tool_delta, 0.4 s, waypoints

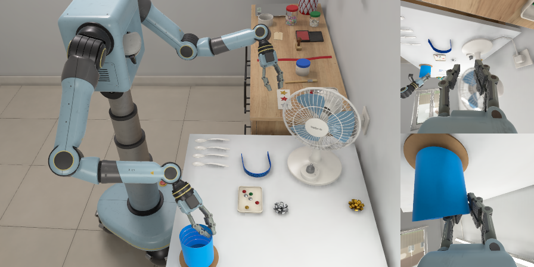R -41 1076 739, 50 67 -54, 80 -13 58, 3. L 242 967 1353, 19 73 -66, 98 -11 16, 32. Camera 1180, -4 66 75, 100 7 0

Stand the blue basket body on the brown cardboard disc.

R506500505500500500497 L500500500500499500500
